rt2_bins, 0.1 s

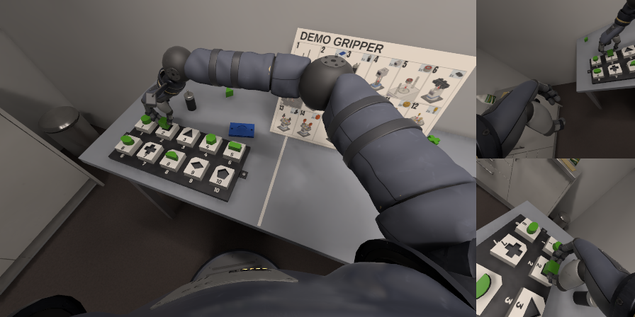R 581 155 65, 0 0 -100, 49 87 0, 21, tips 15 30 124, 24 65 125, 7 65 125, -10 42 56, -22 41 51. L 339 460 307, 0 0 -100, -100 0 0, 37, tips 15 -21 124, 24 -73 126, 6 -73 126, -10 -41 66, -21 -39 60. Base. Camera 119 -10 503, 54 -8 -84, -15 -99 0

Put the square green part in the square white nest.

0 128 128 127 128 128 130 240 128 128 128 128 128 128 128 128 128 128 128 128 128 128 128 128 128 128 128 128 128 156 128 128 128 128 128 128 128 128 128 128 128 128 128 128 128 128 128 128
